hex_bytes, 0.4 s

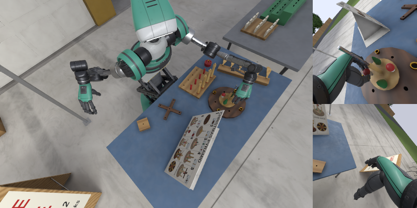R -432 670 381, 0 100 0, -5 0 -100, 96, tips 15 -12 123, 21 106 124, 4 106 125, -13 107 122, -28 104 102. L 410 888 467, 0 100 -2, 47 2 88, 19, tips 15 -29 124, 24 -63 125, 7 -63 125, -11 -43 56, -22 -41 51. Base. Camera 1744, -12 88 46, 99 13 0

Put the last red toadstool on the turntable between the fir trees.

8008008008008008000008008008008008008008008008008008008008008008007FD81685C8287C7801F51800800800800800800800800800800800800800800800800800800
